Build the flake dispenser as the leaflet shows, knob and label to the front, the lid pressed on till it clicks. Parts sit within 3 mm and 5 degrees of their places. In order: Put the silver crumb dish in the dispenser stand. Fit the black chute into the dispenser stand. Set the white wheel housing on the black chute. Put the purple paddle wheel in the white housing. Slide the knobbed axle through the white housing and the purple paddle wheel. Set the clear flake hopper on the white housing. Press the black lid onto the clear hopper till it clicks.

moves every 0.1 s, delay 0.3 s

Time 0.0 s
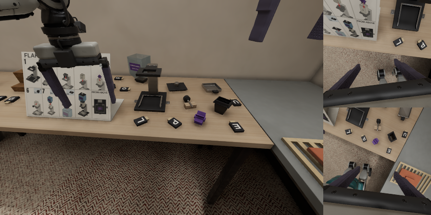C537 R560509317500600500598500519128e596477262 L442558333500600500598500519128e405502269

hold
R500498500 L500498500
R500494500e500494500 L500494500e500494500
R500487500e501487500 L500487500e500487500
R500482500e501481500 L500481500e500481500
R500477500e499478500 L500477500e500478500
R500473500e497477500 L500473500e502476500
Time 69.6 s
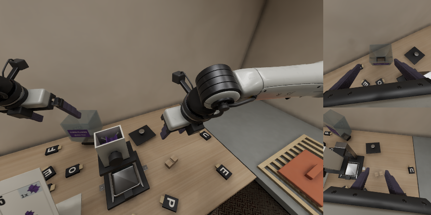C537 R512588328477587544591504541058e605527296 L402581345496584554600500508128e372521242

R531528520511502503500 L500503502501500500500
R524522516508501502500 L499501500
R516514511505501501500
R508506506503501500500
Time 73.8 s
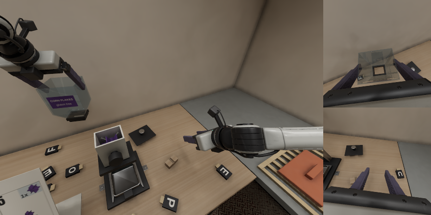C537 R532607342474572564592500538058e621541281 L403559362489583555598500520120e384511255

B500500518
L499499499 B500500536
R498500500 B501500551
L498499499 B501500559
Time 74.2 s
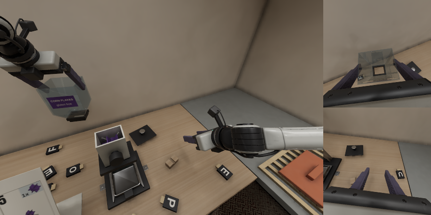C537 R532607342473572564592500538058e621541281 L403559362489583555598500520120e383511255

R499500500500499500500 B501500561
L500499499 B501500555
R501499500500500500500 B501500543
L501499500 B500500526
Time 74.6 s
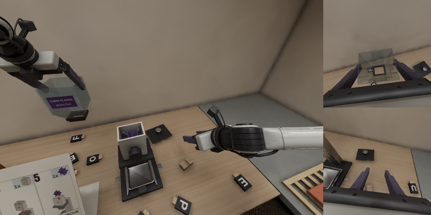C537 R532607342473572564592500539058e621541281 L403559362489583555598500520120e384511255

R501500500 L502499501 B497500509
R502500499 L503499501 B487500499
B473500496
B458500497
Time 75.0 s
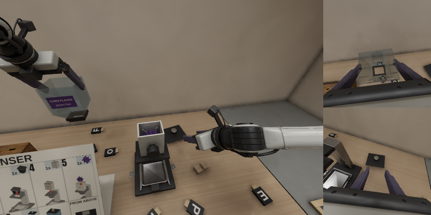C537 R532607342473572564592500539058e622541281 L403559362489583555598500519120e384511255

B449500497
B446500496
B449500496
B457500497
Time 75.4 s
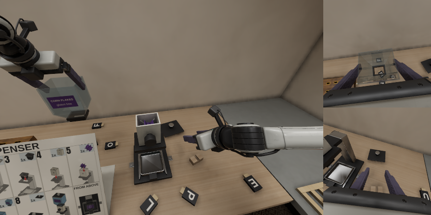C537 R532607342473572564592500539058e622541281 L403559362489583554598500520120e384511255

B470500499
B486501500
hold
hold
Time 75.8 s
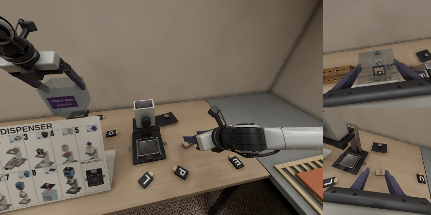C536 R532607342473572564592500539058e621542282 L403559362489583555598500520120e383511256

hold
hold
hold
L500499500
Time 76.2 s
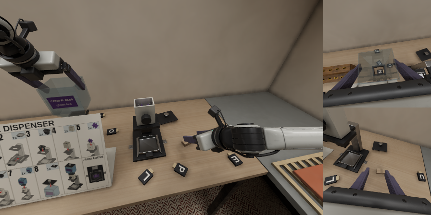C537 R532607342473572564592500539058e622541281 L403560362489583554598500520120e384511255

hold
hold
L509491498
L518482498
L528472497
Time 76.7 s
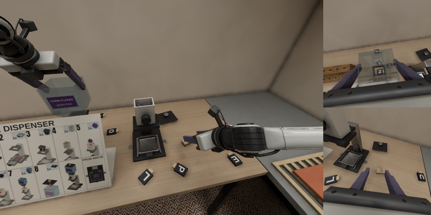C537 R532607342473572564592500539058e622541281 L403559362489583555598500520120e384511255

L533466496
L535465495
L536465496
L537465496
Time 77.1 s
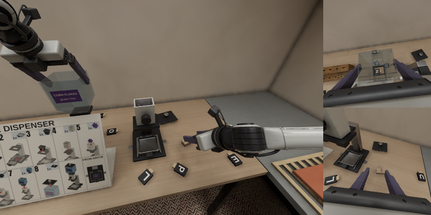C537 R532607342473572564592500539058e622541281 L414549361489583554598500520120e389505257

L538466495
L540468495
L542471495e530481506
L544476495e531482506
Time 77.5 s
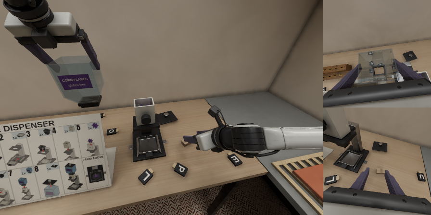C537 R532607342473572564592500539058e622541281 L430534359489583554598500520120e398497261

L545480495501499500500e532485507
L547486495e533488507
L549491494
L550495494
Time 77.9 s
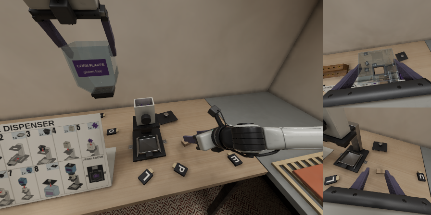C537 R532607342473572564592500539058e622541281 L449523356489583554598500520120e412490264

L549498494
L545504495
L539508496
L524513497
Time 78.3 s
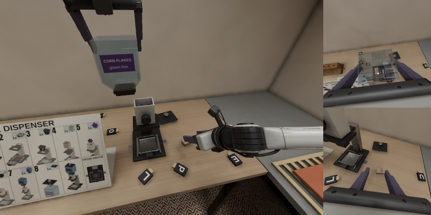C537 R532607342473572564592500539058e622541281 L471521354488583555598500521120e427487267

L509514499
L500509500
L499503500
hold
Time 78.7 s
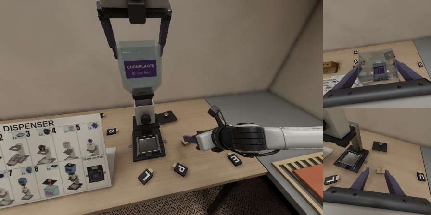C537 R532607342473572564592500539058e621541281 L482526353488583555598500521120e433488269

hold
hold
hold
L500501499
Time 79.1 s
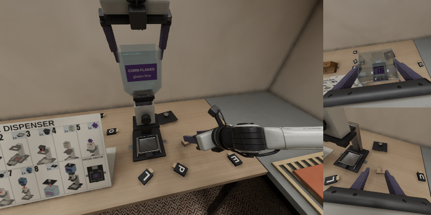C537 R532607342473572564592500539058e622541281 L482527353489583555598500521120e433488269

L499503499
L499504499
L499505499
L500505499
L500505499
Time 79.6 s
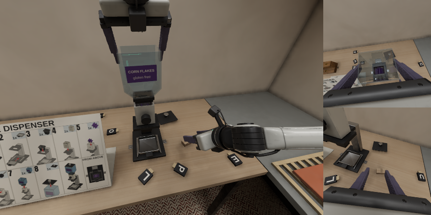C537 R532607342473572564592500539058e622541281 L482528353489583555598500520120e432488269

L500504500
L500503500
L500503500
L500503499
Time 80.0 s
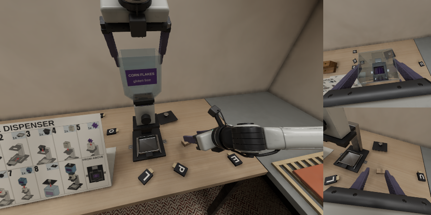C537 R532607342473572564592500539058e622541281 L482531352489583555598500521120e431489270

L500503499499500500500
L500503499
L501504499
L500503499
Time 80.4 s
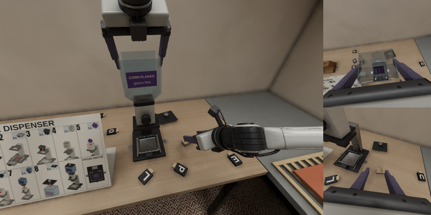C537 R532607342473572564592500539058e622541281 L482533352489583555598500521120e431489270

hold
hold
hold
L500501500500500500510
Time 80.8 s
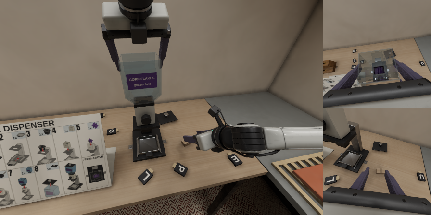C537 R532607342473572564592500539058e622541281 L482534352489583555598500521120e430490270

hold
hold
hold
hold
hold
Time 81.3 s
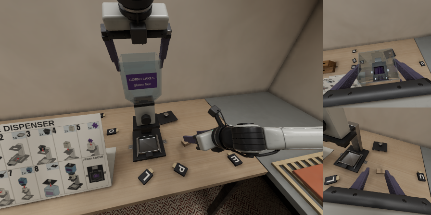C537 R532607342473572564592500539058e622541281 L482534352489583555598500521128e430490270

R496502511500500500504 L502490493
R491504524 L503478486
R486506535 L504469481e504484486
R484508543 L503467478
R483509546 L501467477
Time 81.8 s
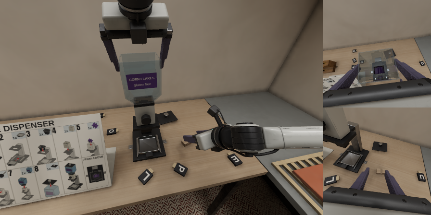C537 R531608345473572564592500539058e619542284 L482531350489583555598500520128e431488268

R483508547 L494471479
R483508547e470501523 L476483481
R482508547e467500523 L458495482
R482508547 L449501483
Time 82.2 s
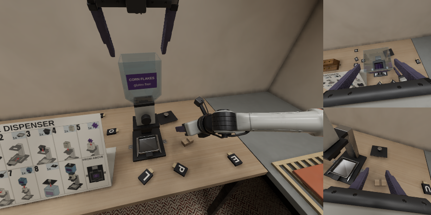C537 R524611364473572564592500539062e608543295 L483517341489583555598500520128e430481262

R483509547 L449502484
R485513542 L452506484e456506480
R487517534 L453514484
R491516524 L455523486
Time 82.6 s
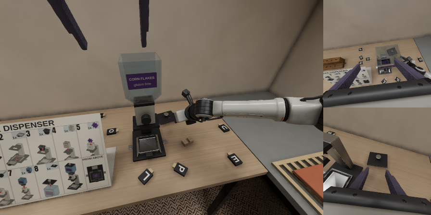C537 R517614384473572564592500539062e593543304 L465514333489583555598499520128e411482254

R495514515 L460531487
R498508507 L467538489
R500503502 L472542490
R500500501 L476545492e475522487
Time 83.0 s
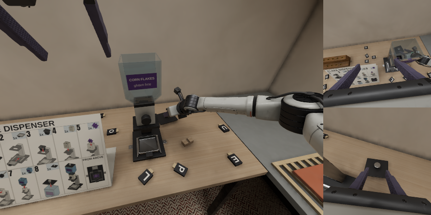C537 R512621398473572564592500539062e582547308 L445522327489583555598499520128e393490246

L479547493e479521488
L481547494e481523490
L483543494e483522491
L487533495
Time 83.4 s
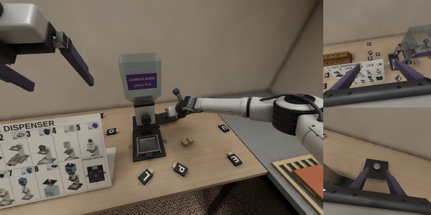C537 R511623399473572564592500539062e581548308 L433541323489583555598500520128e381500240

L491522497
L496511499
hold
hold
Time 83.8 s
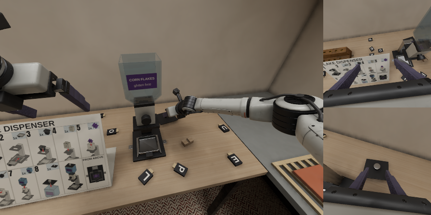C537 R511623399473572564592500539062e581548308 L426558320489583555598500520128e375508237

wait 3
L499499501
hold
L500500500
hold
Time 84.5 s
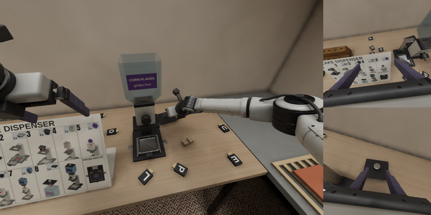C537 R511623399473572564592500539062e581548308 L426559320489583555598500520128e375508237

hold
R496507506
R493515513
R492520516
R493519517
